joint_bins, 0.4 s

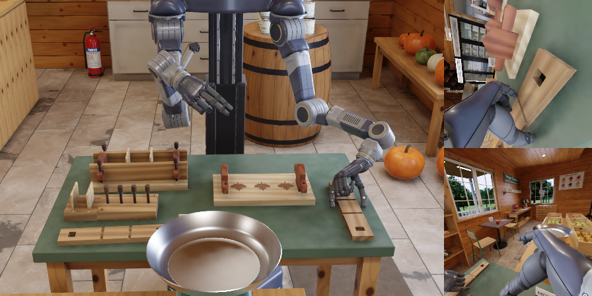R joints -9 39 11 99 39 -80 13, 572 -29 323, 15 75 -65, 93 11 34, 96, tips 15 -12 123, 23 106 124, 6 106 125, -10 40 70, -21 39 62. L joints 30 36 6 55 46 -88 -138, 579 350 14, 59 0 -81, -1 100 0, 54, tips 15 0 124, 15 -94 125, 6 -44 74, -10 -40 66, -21 -39 59. Torso joints 662. Base. Camera 2015 -79 895, -90 3 -43, 3 100 0

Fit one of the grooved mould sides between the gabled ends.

125 121 128 129 135 136 118 196 128 140 129 129 113 129 128 116 128 128 128 126 128 129 127 128 128 128 128 128 128 128 84 128 115 128 128 141 128 128 128 128 128 128 128 128 128 128 128 128 128 128
